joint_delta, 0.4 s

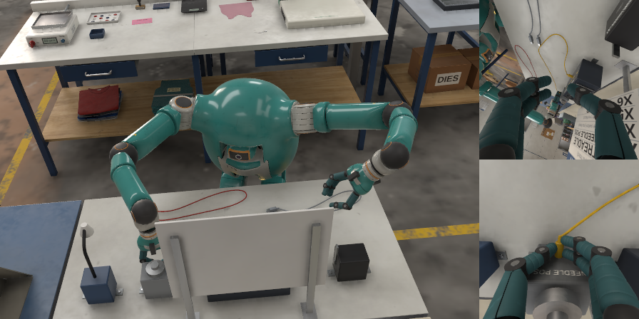R joints 115 50 -72 64 93 -93 -72, 647 -170 54, 0 1 -100, -37 93 1, 5, tips 0 -11 145, 12 10 146, -12 11 147. L joints 150 103 -107 87 -34 91 47, 475 338 247, 0 -64 -77, 87 38 -32, 24, tips 0 21 145, 12 -20 146, -12 -20 146. Torso joints 348. Base. Camera 1460 306 1207, -75 -18 -64, -19 98 -5

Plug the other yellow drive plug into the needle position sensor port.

R503483499468495504485495t500526484i500478489m500477489 L497496499495502500496501t500500500i500500500m500500500 B500500500
